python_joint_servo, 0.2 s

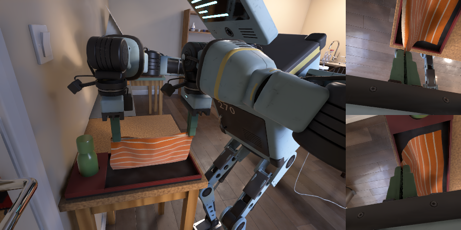R joints 128 0 -79 56 90 -102 73, 592 16 179, 0 1 -100, -26 -96 -1, 2. L joints 133 27 -81 119 106 -97 77, 390 75 179, 0 0 -100, -28 -96 0, 2. Torso joints 344. Base. Camera 679 437 440, -47 -77 -42, -86 50 6
right.servo_j([2.236, -0.004, -1.382, 0.983, 1.572, -1.786, 1.267])
right.gripper.move(0.002)
left.servo_j([2.318, 0.477, -1.422, 2.069, 1.844, -1.698, 1.339])
left.gripper.move(0.002)
torso.move(0.344)
base.move(0.000, 0.000, 0.000)

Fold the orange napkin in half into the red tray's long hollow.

right.servo_j([2.223, -0.001, -1.388, 0.989, 1.565, -1.774, 1.267])
right.gripper.move(0.000)
left.servo_j([2.320, 0.480, -1.447, 2.076, 1.832, -1.676, 1.337])
left.gripper.move(0.000)
